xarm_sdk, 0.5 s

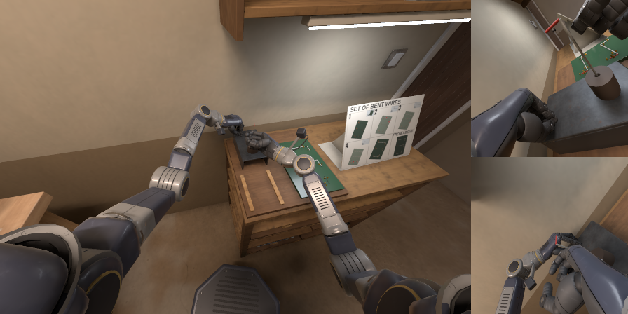R 559 23 222, 0 99 12, 96 3 -27, 7, tips 17 31 106, 18 63 108, 6 44 74, -10 40 66, -22 39 60. L 717 54 99, 19 -24 -95, -55 78 -30, 0, tips 15 -49 121, 22 -54 127, 4 -50 124, -12 -51 122, -27 -53 109. Base. Camera 107 8 623, 65 7 -75, 10 -99 0
right.set_servo_cartesian([558.9, 23.4, 221.8, -66.6, -72.6, -22.6])
right.set_gripper_position(64)
right.move_thumb(17.4, 31.2, 106.1)
right.move_index(18.0, 63.2, 108.3)
right.move_middle(5.9, 43.6, 73.9)
right.move_ring(-9.9, 40.2, 65.8)
right.move_little(-21.6, 38.8, 59.7)
left.set_servo_cartesian([717.1, 54.0, 98.8, -162.4, 0.8, -144.7])
left.set_gripper_position(0)
left.move_thumb(14.7, -48.9, 121.4)
left.move_index(22.2, -54.1, 126.8)
left.move_middle(3.9, -50.3, 123.8)
left.move_ring(-12.3, -50.7, 121.7)
left.move_little(-27.1, -52.6, 108.7)
base.move(0.0, 0.0, 0.0)

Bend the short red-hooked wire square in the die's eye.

right.set_servo_cartesian([620.6, 13.3, 231.2, -68.1, -53.2, -20.7])
right.move_thumb(17.4, 31.2, 106.0)
right.move_index(18.0, 63.0, 108.1)
right.move_middle(5.8, 43.7, 74.2)
right.move_ring(-9.9, 40.5, 65.7)
right.move_little(-21.4, 38.7, 59.7)
left.set_servo_cartesian([709.8, 54.5, 78.8, -164.1, -0.2, -145.1])
left.move_thumb(15.9, -49.9, 120.4)
left.move_index(20.6, -44.1, 123.4)
left.move_middle(3.7, -47.8, 123.8)
left.move_ring(-12.3, -51.5, 121.7)
left.move_little(-27.0, -52.7, 108.7)
base.move(-0.7, 0.1, 0.0)
